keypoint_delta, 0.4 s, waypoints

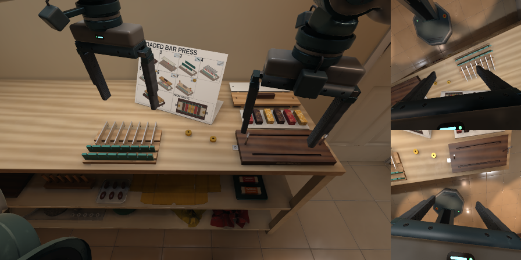R 178 280 264, 0 100 0, 96 0 -29, 128. L -166 264 367, 0 100 0, -96 0 29, 128. Base. Camera 562, 0 72 70, 100 0 0

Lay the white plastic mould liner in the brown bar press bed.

R498499500500501499500500499 L497500500502501499502500499 B507492492
